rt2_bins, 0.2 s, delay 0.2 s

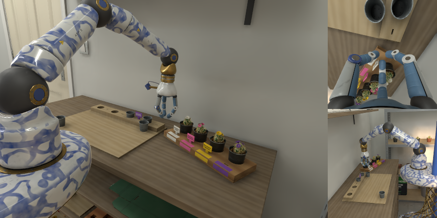R 590 -73 101, -3 0 -100, 95 -31 -3, 17, tips 0 -17 147, 14 9 147, -14 8 146. Base. Camera -167 -523 435, 81 49 -33, 53 -84 5

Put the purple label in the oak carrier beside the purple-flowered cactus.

0 132 165 127 128 126 146 223 128 128 128 128 128 128 128 128 128 128 128 128
